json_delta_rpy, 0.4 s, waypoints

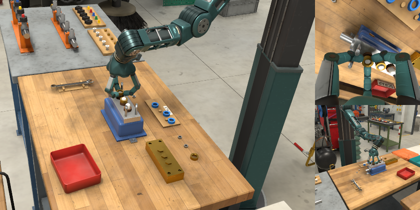R 536 203 98, 1 0 -100, -31 95 0, 21, tips 0 -19 136, 17 10 136, -16 9 136. Base. Camera 582 1321 807, -14 -82 -55, -99 10 9

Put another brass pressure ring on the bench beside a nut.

{"arm": {"position": {"x": -0.2, "y": -4.0, "z": 32.3}, "rotation": {"roll": 0.0, "pitch": 0.1, "yaw": 0.0}, "grip": 0.04, "thumb": {"thumb_x": 0.0, "thumb_y": 3.5, "thumb_z": -2.1}, "index": {"index_x": -6.1, "index_y": -3.5, "index_z": -3.9}, "middle": {"middle_x": 5.4, "middle_y": -3.6, "middle_z": -3.5}}, "base": {"forward": -0.1, "left": 0.0, "turn_left": 0.0}}
